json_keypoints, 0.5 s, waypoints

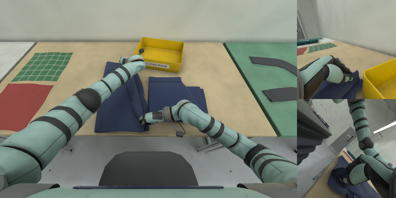R 300 24 31, 0 49 -87, -1 87 49, 0, tips 13 30 105, 18 40 105, 4 42 107. L 711 131 39, 66 -9 -74, -24 -97 -9, 0, tips 14 -34 105, 19 -43 106, 3 -40 105. Base. Head 0 52. Camera 120 -1 528, 54 0 -84, 0 -100 0
{"right": {"points": [299.9, -35.3, 135.4, 299.8, 15.3, 26.1, 299.7, 32.7, 36.0], "thumb": [12.7, 30.1, 105.1], "index": [18.0, 40.0, 104.8], "middle": [3.6, 41.8, 106.7]}, "left": {"points": [631.0, 142.0, 128.3, 708.1, 121.4, 38.2, 712.9, 140.7, 40.0], "thumb": [13.9, -34.4, 105.4], "index": [18.7, -43.3, 105.9], "middle": [3.0, -39.6, 105.4]}, "base": [0.0, 0.0, 0.000], "head": [-0.001, 0.901]}

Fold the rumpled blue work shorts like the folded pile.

{"right": {"points": [299.1, -35.8, 132.7, 299.0, 15.3, 23.6, 298.9, 32.6, 33.6], "thumb": [17.5, 65.8, 85.6], "index": [14.2, 17.5, 91.8], "middle": [4.4, 27.6, 98.4]}, "left": {"points": [631.4, 141.8, 127.2, 708.3, 121.8, 36.7, 712.9, 141.1, 38.6], "thumb": [17.9, -70.1, 84.9], "index": [14.9, -18.9, 92.7], "middle": [4.7, -28.6, 98.4]}, "base": [0.0, -0.2, 0.000], "head": [0.000, 0.898]}
